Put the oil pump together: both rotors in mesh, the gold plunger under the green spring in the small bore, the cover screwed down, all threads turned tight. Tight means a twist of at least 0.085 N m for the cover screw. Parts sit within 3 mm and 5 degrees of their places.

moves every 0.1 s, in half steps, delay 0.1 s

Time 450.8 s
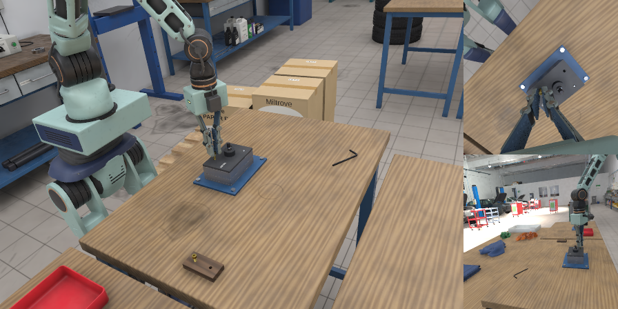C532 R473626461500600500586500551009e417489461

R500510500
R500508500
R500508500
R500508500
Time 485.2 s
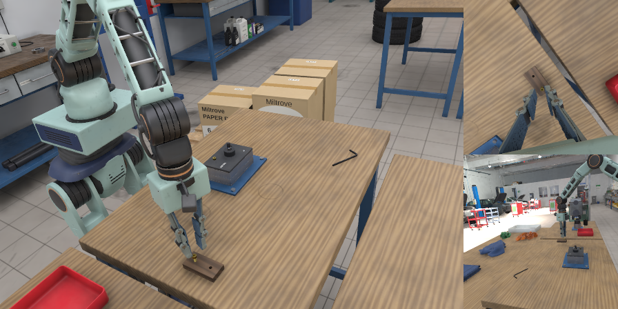C532 R464633380500600500419500441023e431509441

R496514499500510500500
R492528498500520500500
R494526498500518500500
R500516500500512500500
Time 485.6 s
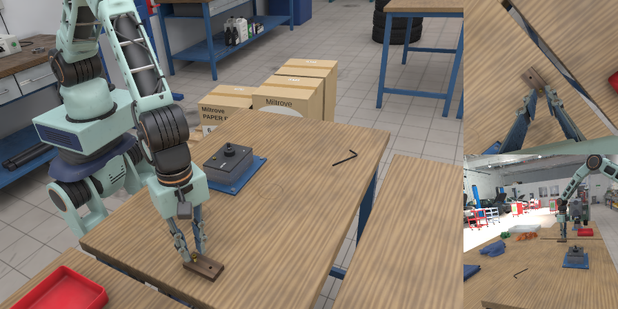C532 R463637380500600500414500449023e431510440

R500508500500508500500
R500504500
hold
hold
R500500500500500500478
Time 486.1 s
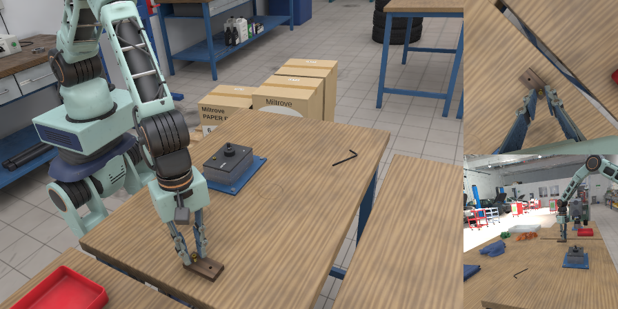C532 R463638380500600500412500453023e432512439

hold
hold
hold
hold
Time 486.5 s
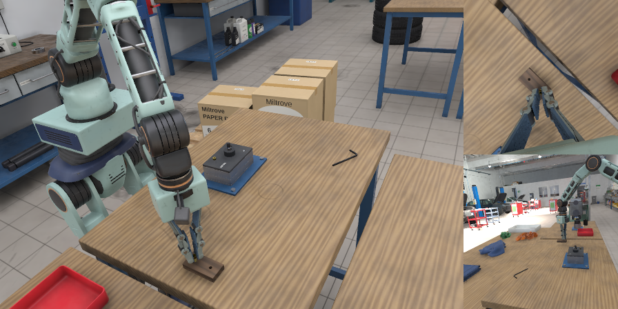C532 R463638380500600500412500453008e432512439

hold
R500496500500498500500
R500478500500492500500
R500456500500482500500
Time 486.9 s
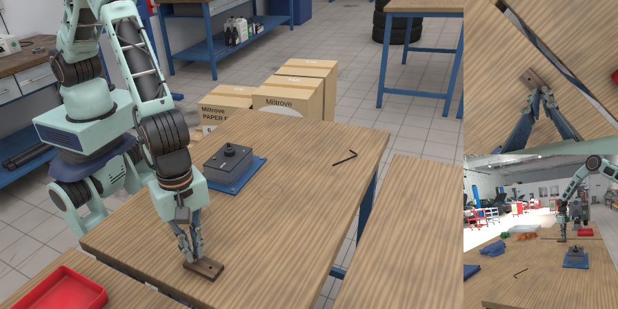C532 R463638380500600500412500452008e432512439

R500434500500462500500
R501420502500444500500
R502414509500434500500
R505420520502432501500
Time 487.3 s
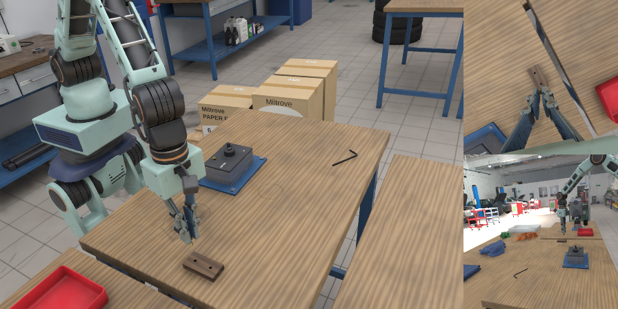C532 R464622380500600499433500426008e427505443

R510442546502432501500
R515468571500432500500
R519486587500430500500
R518496588502430501500
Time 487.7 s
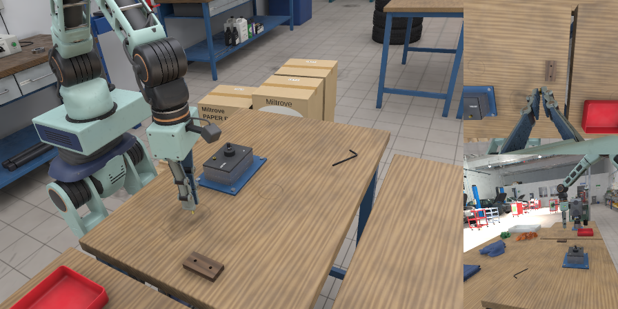C532 R466612392500600499479499402008e420496450

R519500587502432501500
R521500587502432501500
R520500589500432500500
R519500587501432498500
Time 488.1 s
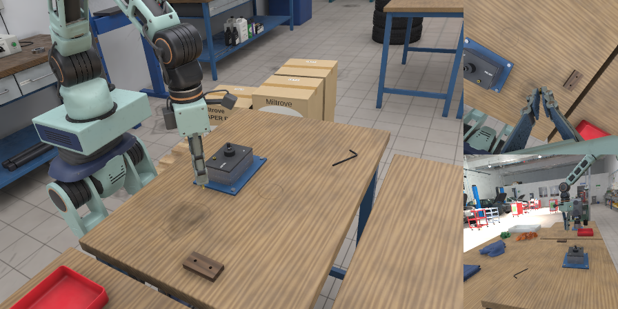C532 R470611412500600499531500405008e417490457

R518500588502432499500
R518500588502432501500
R518500588502432501500
R518500588502430501500
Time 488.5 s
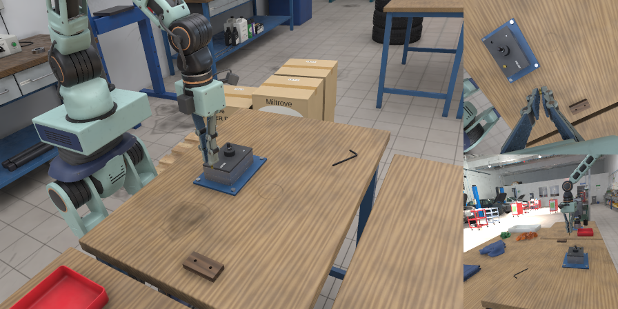C532 R474611431500600499575500434008e414487463

R519500587500432500500
R518500588500432500500
R518500588502432501500
R518500588502432501500
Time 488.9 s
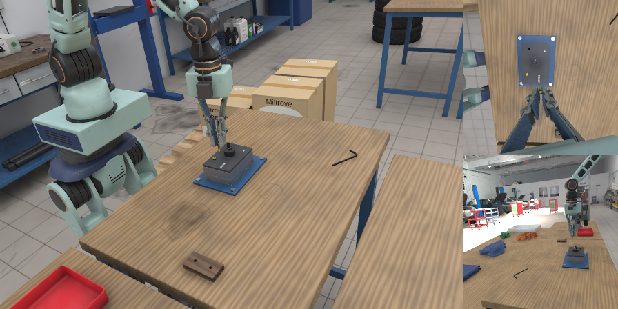C532 R478611451500600499598500481008e414485468

R519500587502432499500
R519504587502432499500
R516522575502434501500
R515540558502438501500
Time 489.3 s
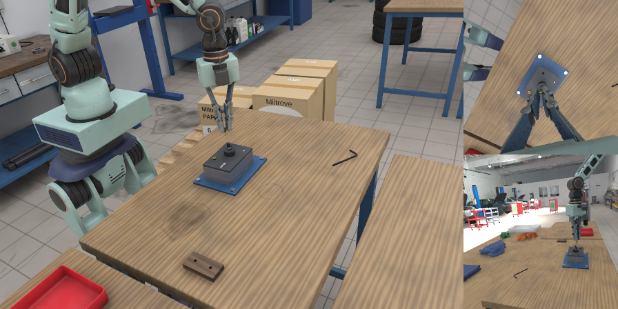C532 R483613472500600499592501539008e417486471

R509546534502452499500
R502540513501466498500
R499528502501476498500
R500516500500486500500
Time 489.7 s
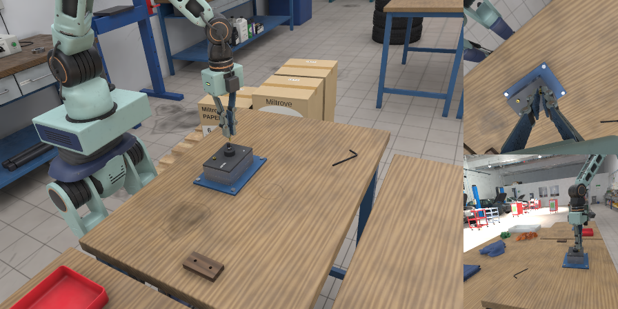C532 R484622477500600500578500563008e423489469

R498510499500494500500
hold
R500502500500500500500
hold
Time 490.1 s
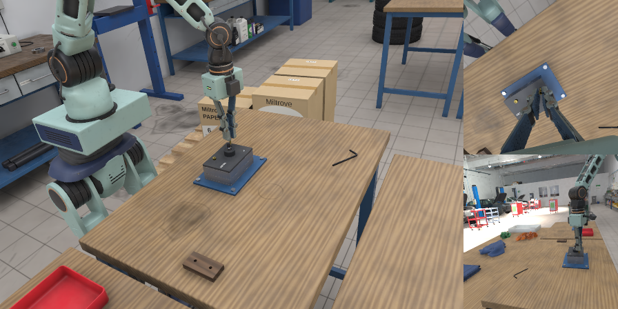C532 R484623477500600500575500566008e424490468

hold
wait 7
R501502498
R501504498
R502504501
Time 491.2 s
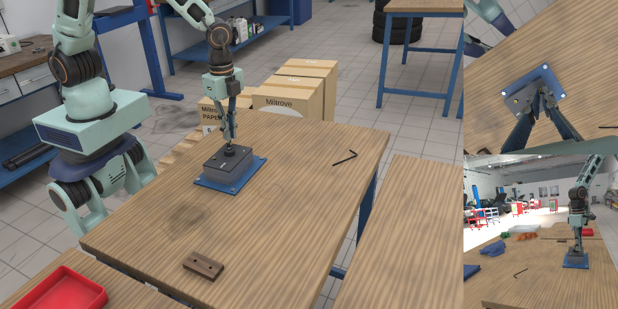C532 R484624476500600500575500566008e425490467

R500506500
R500506500
R500508500
R500510500
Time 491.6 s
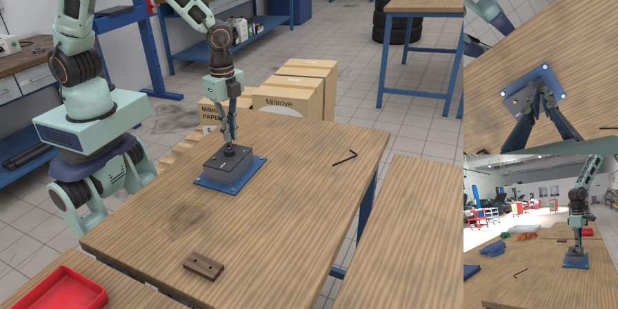C532 R484625476500600500575500566008e426491467

R500510500
R498508499
R500508500
R500508500
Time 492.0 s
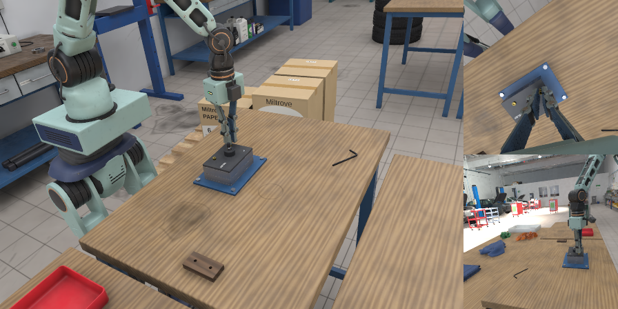C532 R484627476500600500575500566008e427492467

R500508500
R500506500
R500504500
R500504500
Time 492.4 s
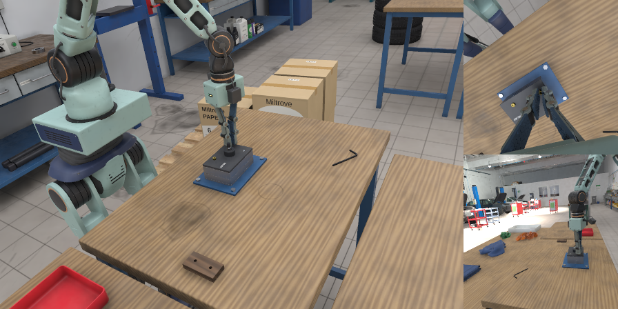C532 R484629476500600500575500566008e428492466

R502502501
R502504501
R502506501
R502500501
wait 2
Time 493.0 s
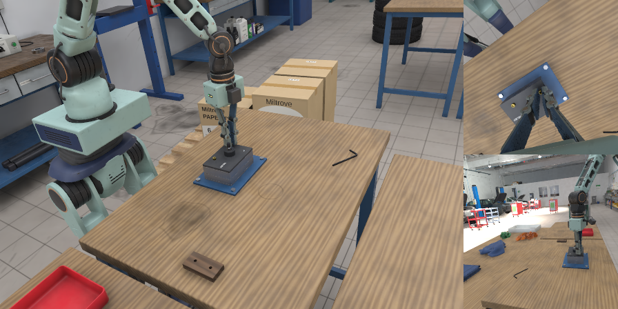C532 R484629476500600500575500566008e428492466

hold
hold
hold
R502500501500534500500
R502500501500572500500
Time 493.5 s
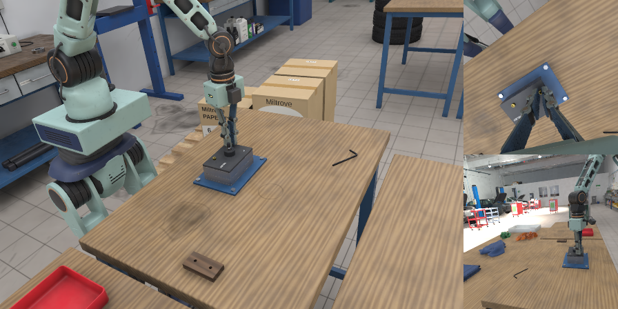C532 R484629476500600500577500563008e428492466

R502500501498592499500
R502500501498602499500
R502500501500604500500
R502502501500606500500
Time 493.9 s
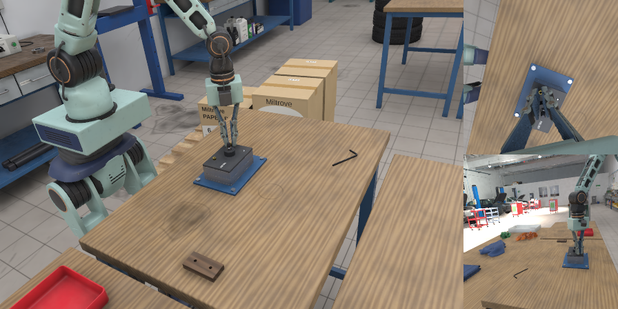C532 R484629476500600500600500498008e429491472

R502502501498606499500
R502502501498608501500
R502502501499608502500
R502502501500606500500
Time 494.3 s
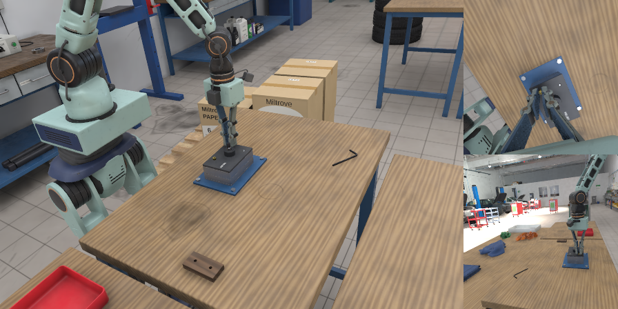C532 R484629476500600500568500426008e430490478

R502502501498606499500
R504502501498608499500
R504502501498606499500
R504502501500606500500
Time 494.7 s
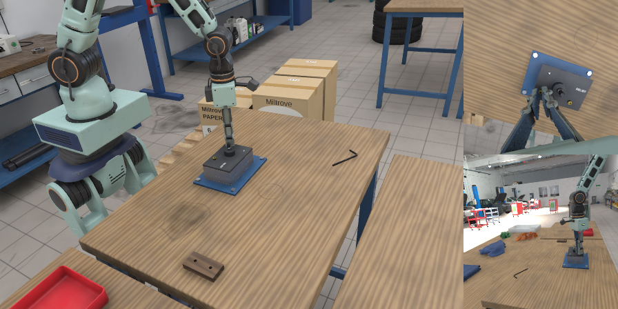C532 R484629476500600500494500400008e430490485

R502502499500606500500
R502502499498606499500
R502502499498608499500
R502502499498608499500
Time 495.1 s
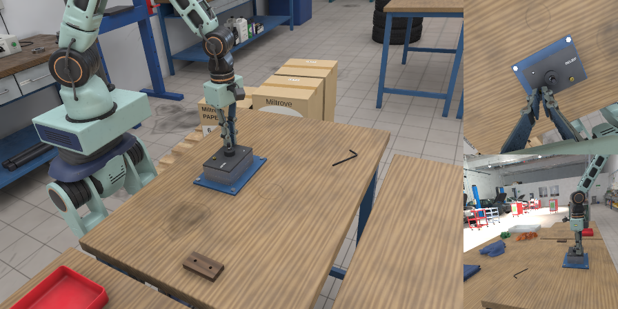C532 R484629477500600500424500435008e431490491

R502502499498606499500
R502502499498606499500e507508540
R502502499499606502500
R502502499499606502500
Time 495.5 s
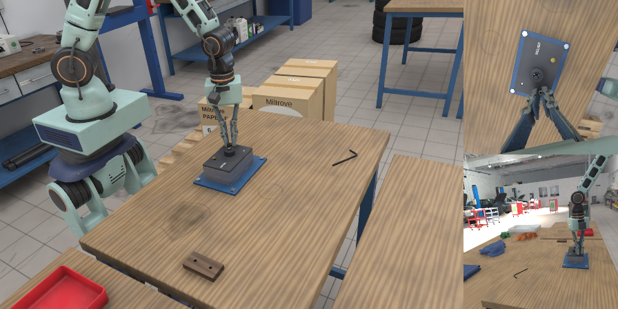C532 R484629477500600501402500520008e433492500

R502502499498606499500
R501502498498606499500
R501502498498596501500
R502502499498582501500
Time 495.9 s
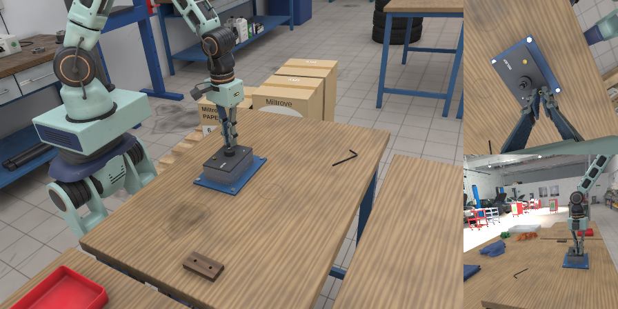C532 R484629476500600501437500578008e434493505

R500502500498550499500
hold
R500502500500502500500
hold
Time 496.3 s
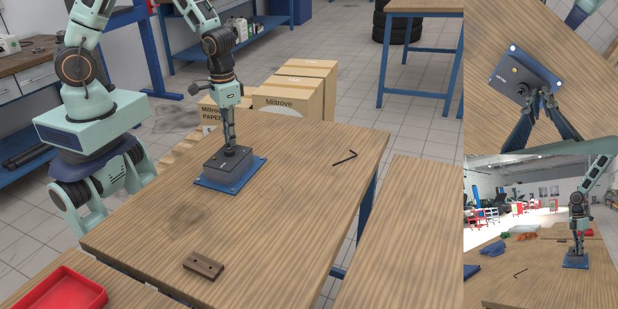C532 R484629476500600500464500593008e434494509

R500502500500494500510
R500502500500466500507
R500502500500434500500
R501500498500412500500
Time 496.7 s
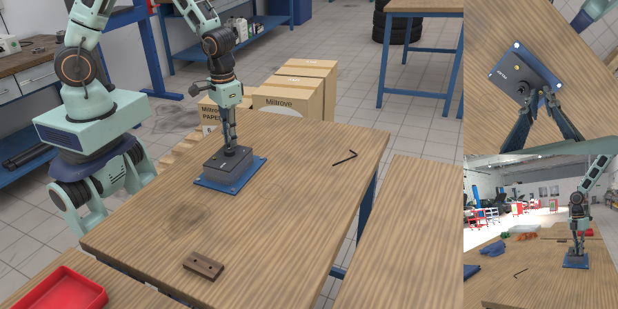C532 R484629477500600500448500585015e434494508

R501498498502402501500
R500498500502398501500
R500500500500396500500
R499500502500396500500
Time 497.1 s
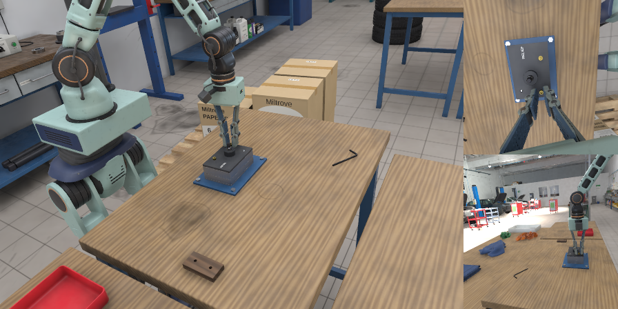C532 R484629476500600500402500518015e433492500

R500498500502396499500
R500498500502398499500
R498500499500398500500
R500500500500398500500
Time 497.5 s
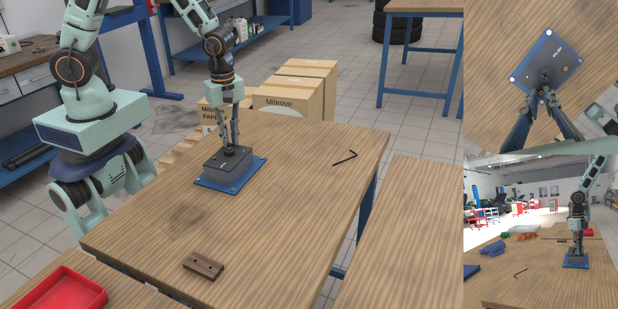C532 R484629476500600500413500451015e432490494

R500500500502396501500
R501500498502396501500
R500500500500396500500
R500500500501398498500
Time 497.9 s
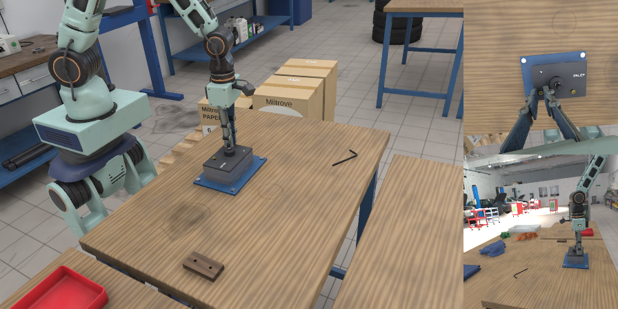C532 R484629476500600500482500402015e431490486

R500500500502396501500
R500500500502396501500e498500479
R500500500500398500500
R499500502501398498500
